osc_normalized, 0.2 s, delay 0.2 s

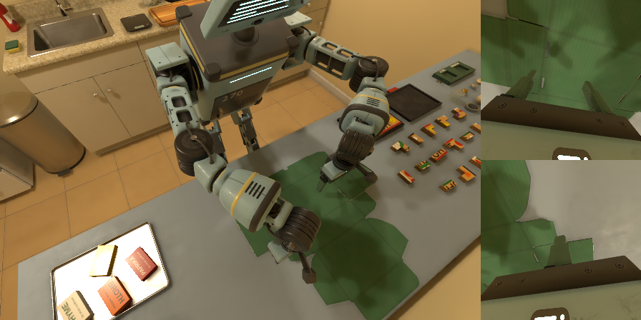R 682 -197 914, 0 0 -100, 0 -100 0, 0. L 577 75 914, 0 1 -100, 1 -100 -1, 90. Base. Camera 747 -371 1584, -50 27 -82, 50 87 -2

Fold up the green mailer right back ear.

[-0.008, -0.017, -0.148, -0.013, -0.003, -0.015, 1.00, -0.021, 0.000, -0.112, 0.000, -0.001, -0.021, -0.63, 0.000, 0.000, 0.000]
